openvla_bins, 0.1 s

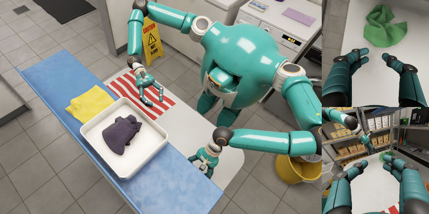R -25 -26 915, 45 83 -33, -90 42 -16, 34, tips 0 -26 146, 12 25 147, -12 25 147. L 150 283 864, -31 76 57, -80 -54 28, 30, tips 0 24 146, 12 -23 147, -12 -23 147. Base. Camera 1809, 2 -55 -83

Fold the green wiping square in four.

129 131 131 127 121 125 69 128 128 128 128 128 128 128 128 128 126 129 127 125 131 131 60 128 128 128 128 128 128 128 128 128 128 128 128
